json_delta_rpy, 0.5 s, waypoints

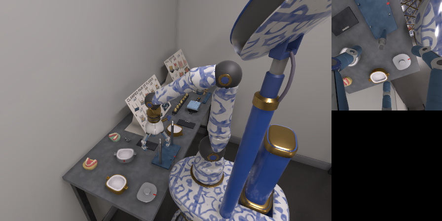R 337 7 211, 0 -1 -100, -58 81 0, 105, tips 0 -61 147, 52 30 147, -52 30 147. Base. Camera -11 609 902, 35 -74 -58, -90 -43 0

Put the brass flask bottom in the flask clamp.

{"arm": {"position": {"x": 110.7, "y": 141.8, "z": -93.9}, "rotation": {"roll": 0.4, "pitch": -0.6, "yaw": 16.8}, "grip": 0.75, "thumb": {"thumb_x": 0.0, "thumb_y": -0.4, "thumb_z": 0.0}, "index": {"index_x": 0.7, "index_y": 0.5, "index_z": 0.0}, "middle": {"middle_x": -0.6, "middle_y": 0.5, "middle_z": -0.1}}, "base": {"forward": -0.1, "left": -0.1, "turn_left": 0.0}}
